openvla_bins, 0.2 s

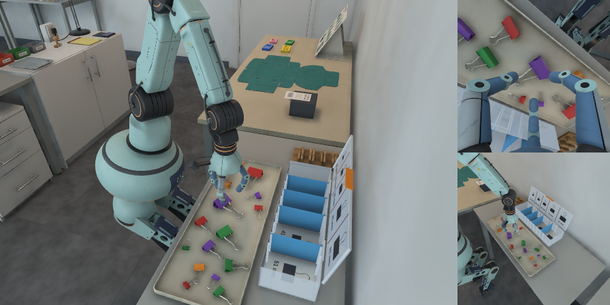R -6 113 937, 1 81 59, 25 -57 78, 58, tips 0 -37 146, 32 19 146, -32 18 146. Base. Camera 714, 0 -81 -59

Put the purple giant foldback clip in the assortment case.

118 126 137 127 127 127 104 128 128 128 128 128 128 128 128 128 128 128 128
